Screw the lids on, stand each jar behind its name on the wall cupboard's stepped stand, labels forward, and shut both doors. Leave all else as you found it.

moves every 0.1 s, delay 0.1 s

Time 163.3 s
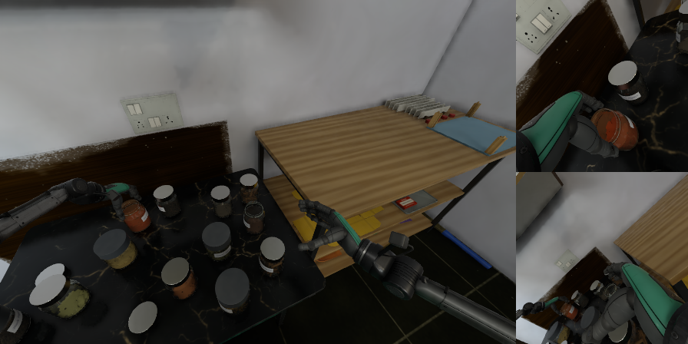C541 R530609326403515517517500599096t515482620i521611621m504613622r487612619l473606601e620576231 L385648371500600500486500401084t515502625i521405627m504401625r488400621l472400605e394568270 E500536

hold
Lt500496499i500497498m500506500r500506500l501503501
Lt500490499i500503498m500511500r500512500l501508503
Lt500490499m500512500r500513500l500504502
Lt500489500i500504498m500512500r500513500
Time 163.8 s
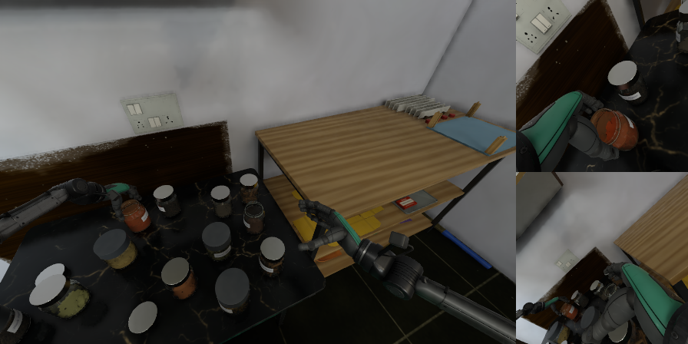C541 R530609326403515517517500599096t515482620i521611621m504613622r487612619l473606601e620576231 L385648371500600500486500401079t515500624i521405627m504406625r488406621l473404606e394568270 E500536

Lt500487500i500507499m500512500r500512500l500504502
Lt500499500i500512500m500511500r500506500l500510502
Lt500502500i500512500m500499500r500505500l500511502
Lt500491500i500502500m500502499r499500500l500509500
